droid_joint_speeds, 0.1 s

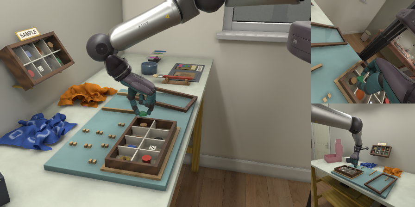R joints 42 97 68 53 106 -104 14, 526 -180 916, 0 0 -100, -100 5 0, 10, tips 15 29 124, 15 64 125, 7 44 65, -10 41 58, -21 41 53. Torso joints 882. Base. Camera 603 631 1309, -13 -90 -41, -99 14 -1

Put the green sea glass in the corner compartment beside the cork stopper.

[0.41, 0.07, 0.12, 0.32, 0.37, 0.31, 1.19, 1.00, 0.000, 0.000, 0.000, 0.000, 0.000, 0.000, 0.000, 0.000, 0.000, 0.000, 0.000, 0.000, 0.000, 0.000, 0.000, 0.000, 0.000, 0.000, 0.00]
